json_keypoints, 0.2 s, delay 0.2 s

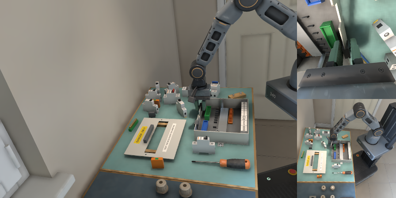R 451 -186 49, 0 0 -100, 87 -49 0, 21. Base. Camera 798 799 703, -10 -87 -49, -97 20 -16
{"arm": {"points": [451.0, -185.4, 168.9, 432.8, -175.6, 48.9, 468.4, -195.7, 48.8]}, "base": [0.0, 0.0, 0.000]}

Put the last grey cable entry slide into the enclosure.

{"arm": {"points": [450.7, -185.3, 185.4, 432.7, -175.4, 65.4, 468.2, -195.8, 65.4]}}
